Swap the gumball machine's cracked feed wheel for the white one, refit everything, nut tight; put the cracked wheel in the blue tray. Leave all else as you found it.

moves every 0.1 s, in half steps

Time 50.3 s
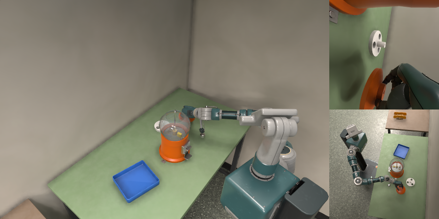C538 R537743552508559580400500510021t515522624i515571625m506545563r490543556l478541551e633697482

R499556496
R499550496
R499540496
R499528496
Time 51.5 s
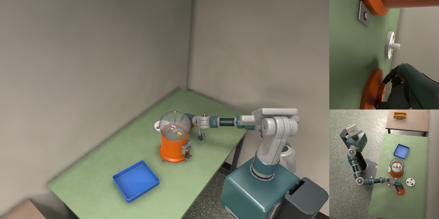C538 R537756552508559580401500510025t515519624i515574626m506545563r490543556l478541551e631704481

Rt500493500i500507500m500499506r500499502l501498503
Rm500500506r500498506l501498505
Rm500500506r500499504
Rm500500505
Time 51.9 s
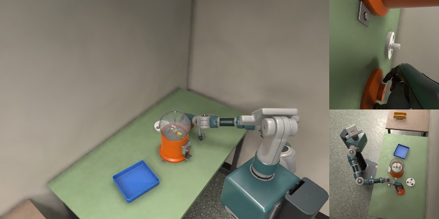C538 R537756552508559580401500510034t515513624i515580626m506544571r490541561l479539556e631704481

R501492494m500499504r500500502l500501503
R500484490l500500504
R500470482m500500501r500500502l500500503
R499458476500498500500t500503500i500497500m500500501r500499504
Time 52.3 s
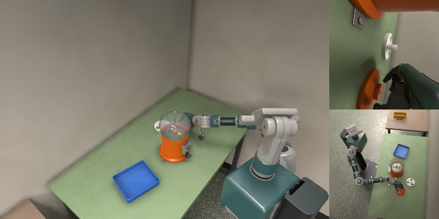C538 R537753549508559581401500510034t515513624i515580626m506543574r490541563l478539559e632703481

R501440467500496500500t500505500i500495500
R504426460498492500500t500508500i500493500r500500502
R506408454498488500500t500504500
R510400451496486499500t500504500i500495500e540442497
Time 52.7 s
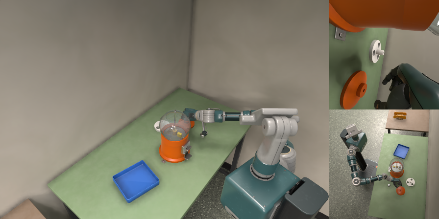C538 R538737542502560580400499504024t515519624i515573626m506543574r490540566l478539559e638696481

R509394449496486499500t500503500i500496500e540440495
R509392449496484499500t500504500e536438494
R511392448496482499500t500502500i500497500e539448489
R511390448496482499500t500507499i500492498m500500498r500500498l501500499
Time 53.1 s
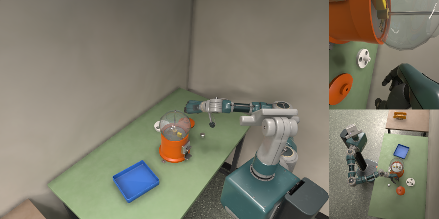C538 R540715531493562578400500492019t515523624i515569626m506543574r490540566l478539559e646684480

R511390448496484499500t500501500i500498500m500501500r499500500l501500500
R509394447493484497500i500502500m500500501r500500501
R507394447493482497500m500500501r500500501l500500501
R504398442496480499500
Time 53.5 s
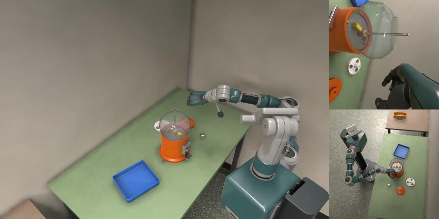C538 R541694521484565574402500480018t515524624i516569625m506543574r490540566l479539560e650676478

R497410433496478499500
R489424421493474497500e499466496
R476438411491472496500
R468448403491470496500
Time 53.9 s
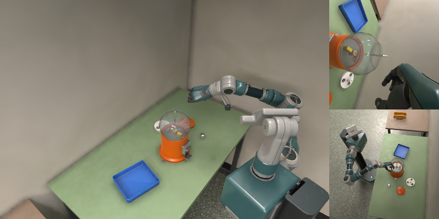C538 R538679504472568567408500462018t515524624i516569625m506544574r490540566l479539560e650670477

R458464403491466496500
R450480411493464495500
R438500424493464495500
R428518434492464493500
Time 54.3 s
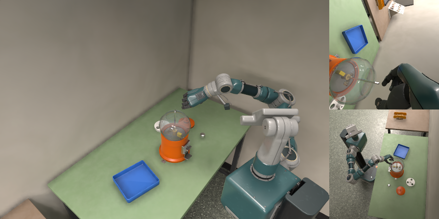C538 R526676487459573555420500440018t515524624i516569625m506544574r490540566l479539560e641667480

R427530448492466493500e437506520
R432534460493470495500e440506515
R449530472495478497500e451508511
R467520481498486498500e467512507
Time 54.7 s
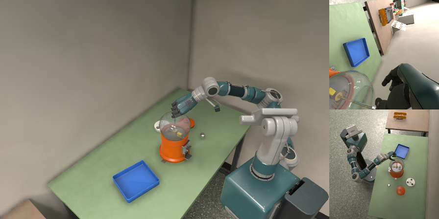C538 R514683480452576544433500426018t515524624i516569625m506544574r490540566l479539560e629668484

R485508489
hold
R499500496500500500500
hold
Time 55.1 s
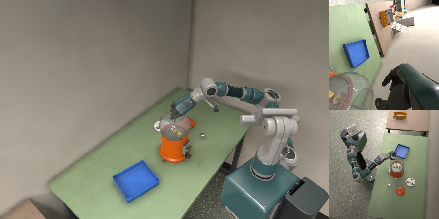C538 R513684479452576543434500425018t515524624i516569625m506544574r490540566l479539560e627668484

hold
R497502497498500502500
R495506497493500506500
R492514500488500509500
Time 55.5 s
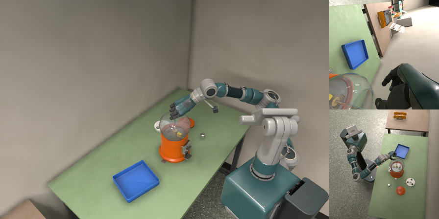C538 R512685479450577540434496425018t515524624i516569625m506544574r490540566l479539560e627670484

R488520501485500514500
R486526501480500519500
R484530501476500522500
R484534503474500522500
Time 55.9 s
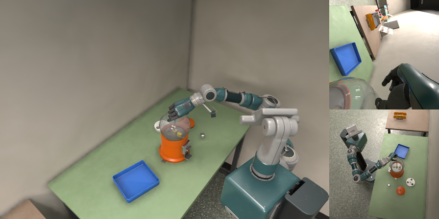C538 R509689480442575531435480427018t515524624i516569625m506544574r490540566l479539560e629678485

R484532501476500522500
R486528501480500519500
R488522503483500516500
R492514500488500511500
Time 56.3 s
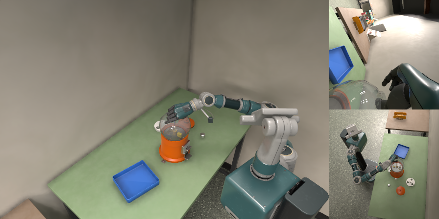C538 R506696481431570519439459432018t515524624i516569625m506544574r490540566l479539560e630688484

R496508499493500508500
R497502497
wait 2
Rt500503500i500498500
Rt500506500i500496500
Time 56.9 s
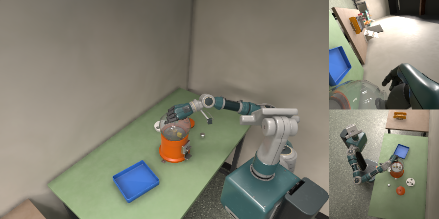C538 R505696481430569518440456433017t515524624i516569625m506543574r490540566l479539560e631691484

hold
Rt500505500i500496500
Rt500504500i500496500
Rt500504500i500496500
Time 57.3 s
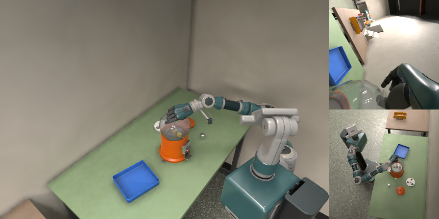C538 R505696481430569518440456433008t515531624i516564625m506543574r490540566l479539560e631691484

Rt500504500i500496500
Rt500504500i500496500
Rt499504500i500495500
Rt499504500i500495500
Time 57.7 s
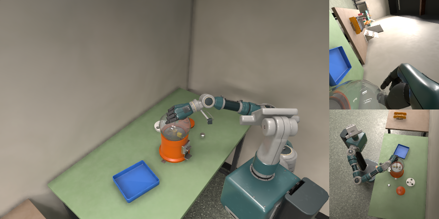C538 R505696481430569518440456432001t515535625i516559625m506543574r490540566l479539560e631691484

Rt500499500i501495500
Ri501495500
Ri501495500
Rt500506498i500496498
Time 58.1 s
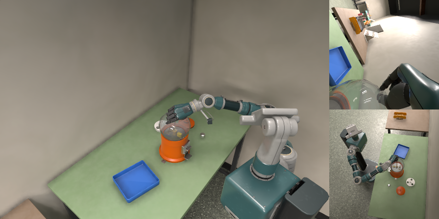C538 R505696480430569518441456432000t515534625i517554626m506543574r490540566l479539560e631691484

Rt501513496i502490495m500500497r500500497l500500498
Rl501500497
Rt500510497i501492497m500500497r500500497
Rm500500497r500500497l501501497
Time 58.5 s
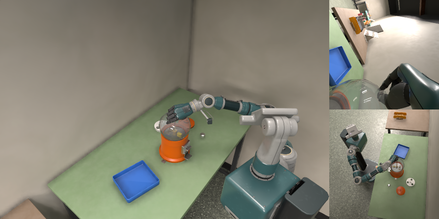C538 R505696481430569517441456433000t516538624i517553625m506543571r490540563l479539557e631691484

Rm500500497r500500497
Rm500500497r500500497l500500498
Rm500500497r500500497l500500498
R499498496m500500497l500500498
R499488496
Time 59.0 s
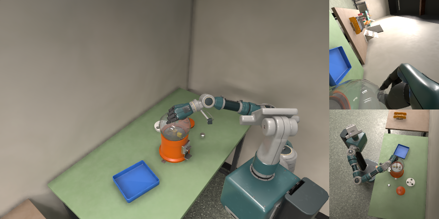C538 R505696481430569517441456433000t516538624i516553625m506544567r490540559l479540554e631691484

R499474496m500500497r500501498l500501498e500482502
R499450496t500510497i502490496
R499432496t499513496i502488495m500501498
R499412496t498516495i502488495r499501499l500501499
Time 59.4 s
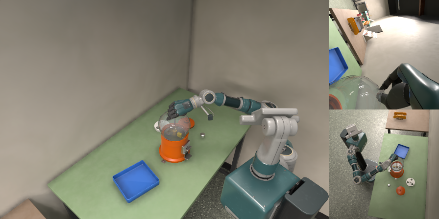C538 R505688480429569517441456433000t518536625i517552624m506544563r490541557l478541552e630686484

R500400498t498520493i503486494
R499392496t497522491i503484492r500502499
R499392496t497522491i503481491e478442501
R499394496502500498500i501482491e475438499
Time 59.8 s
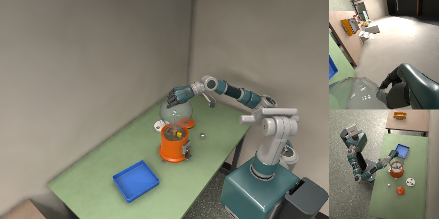C538 R505667480429569517441456433000t518539624i518551624m506545563r490543556l478542551e625677485

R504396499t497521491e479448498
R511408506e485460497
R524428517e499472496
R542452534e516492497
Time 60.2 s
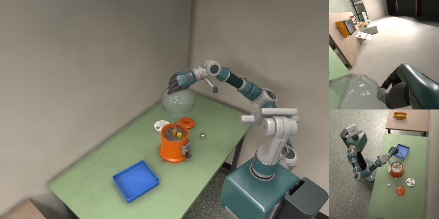C538 R507649482430569517441456432000t518539624i517551624m506545563r490543556l478542551e622667485

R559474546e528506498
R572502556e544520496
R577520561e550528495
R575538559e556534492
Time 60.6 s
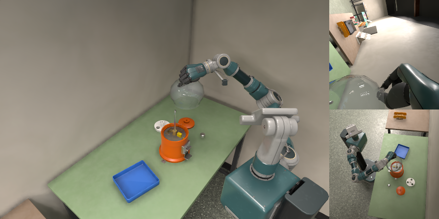C538 R521648494429569517441456432000t518539624i517551624m506545563r490543556l478542551e631670484

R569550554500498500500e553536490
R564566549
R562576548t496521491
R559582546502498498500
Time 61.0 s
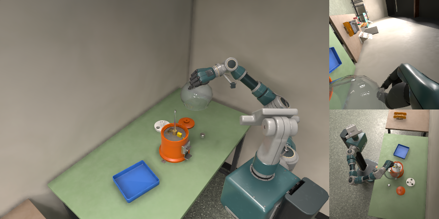C538 R535661505429568516442456432000t518539624i517551624m506545563r490543556l478542551e642679482

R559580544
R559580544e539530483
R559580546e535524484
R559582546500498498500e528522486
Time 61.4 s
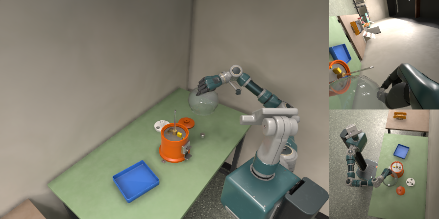C538 R547678515429568516442456431000t518539624i517551624m506545563r490543556l478542551e650685478

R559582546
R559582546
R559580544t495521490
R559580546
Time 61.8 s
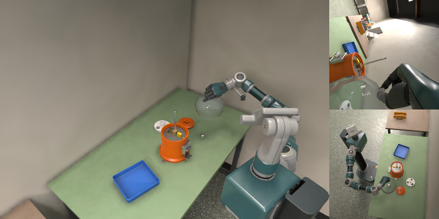C538 R558693524429569516442456431000t518539624i517551624m506545563r490543556l478542551e654691476

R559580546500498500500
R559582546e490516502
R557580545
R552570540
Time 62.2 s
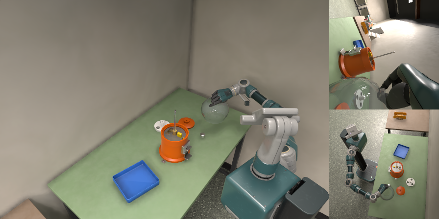C538 R572712536428568515443455431000t517539624i517551624m506545563r490543556l478542551e653694476

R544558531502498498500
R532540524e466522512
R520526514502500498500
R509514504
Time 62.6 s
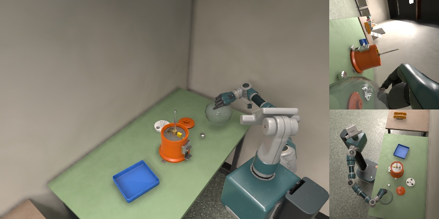C538 R579722542428568514444456430000t517539624i517551624m506545563r490543556l478542551e648699477

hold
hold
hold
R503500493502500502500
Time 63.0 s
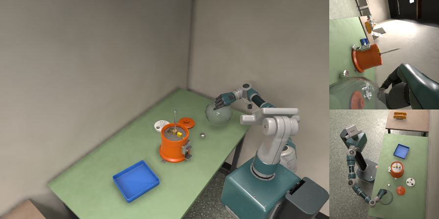C538 R580723542429569515443456430000t517539624i517551624m506545563r490543556l478542551e648699477

R507508492505500503500
R510518490508500507500t494521491
R510524490508500507500
R508528488506500507500e502528491
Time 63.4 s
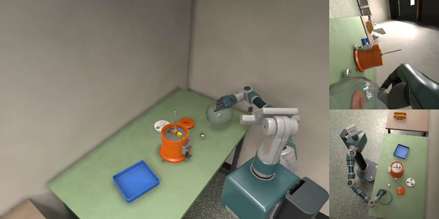C538 R581726541426565517445457429000t516539624i517551624m506545563r490543556l478542551e651701475

R506530490506500507500e496534493
R504526491e491530498
R503518493502500502500
R499508494
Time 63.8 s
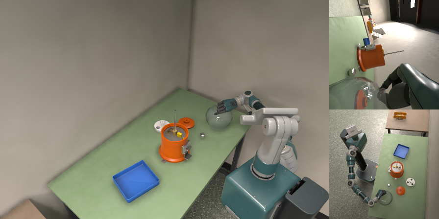C538 R582732540424562518447456428000t516539624i517551624m506545563r490543556l478542551e651706474

R499506496t496517493i503487494
R499502496500500500500t499506498i501496498
Rt500499500i499500500
Rt499499500i498501500
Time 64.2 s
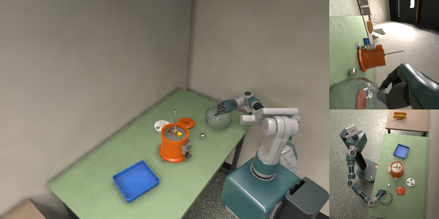C538 R582733540424562518447456428000t517537624i518552624m506545563r490543556l478542551e650707474

R499500496500500500500t499498500i499502500
R499500496t499498500i499502500
Rt499495500i499506500m500500502r500499501l500499501
Rt498488499i498515500m500499505r500499502
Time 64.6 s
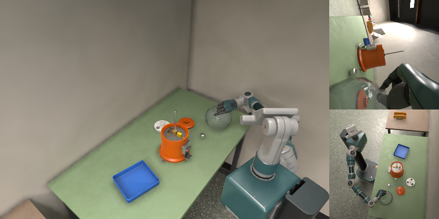C538 R582733540424562518447456428001t516534624i516555624m506545564r490543556l478542551e650707474

Rt499485499i499515500m500499504r500498506l501498505
Rt499487500i499510501m500498505r500499504l501499503
Rt500491500i500503501m500498504l501499506
Rt500495500m500499504r500500502
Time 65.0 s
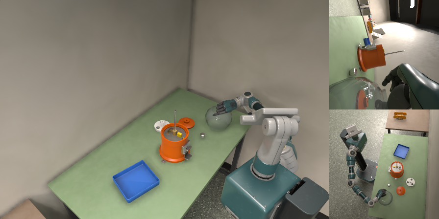C538 R582733540424562518447456428022t514519624i515570625m507542570r490541561l479540556e650707474

Rt500498500l500499504
R503492495t501500500m500501502r500500502
R505484495t501502500r500500502
R509474494t501503501m500501502
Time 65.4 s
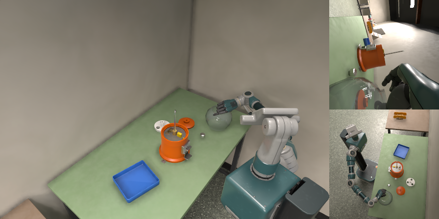C538 R582732540424562518447456428024t515518624i515570626m507542572r490541563l478539559e651706473

R511464494t500505501r500500502
R510454490
R504450483502500500500t500502500i500499500
R489454470505502497500t500502500i500501500
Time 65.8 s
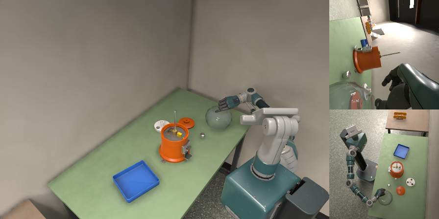C538 R584724539424562519447456428019t515522625i515570626m507543574r490541565l479539560e655704472

R472462457507502496500
R452470441511502495500t500501500e542482478
R435478430513502495500e540482477
R424482423515502495500e533482481
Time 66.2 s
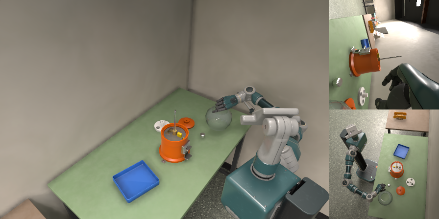C538 R576717529427563525444463426018t515524625i515571626m507543574r490541565l479539560e664700468

R419484422515502495500i500499500e522486487
R419484420517504494500
R419486420517504494500
R419484420519502494500
